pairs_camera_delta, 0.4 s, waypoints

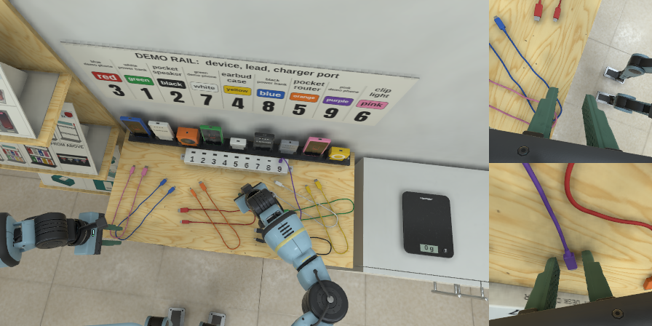R 3 108 1128, -23 -6 97, -83 53 -17, 28. L -384 218 943, 41 26 87, 2 95 -30, 30. Base. Camera 1123, 0 -30 -95

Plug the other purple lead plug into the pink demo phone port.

R: position x=+0 y=+1 z=+3 grip=-25 | L: position x=+0 y=-1 z=+0 rotation rx=-0.1 ry=+0.0 rz=+0.0 | base forward=+0 left=+0 turn_left=+0.0
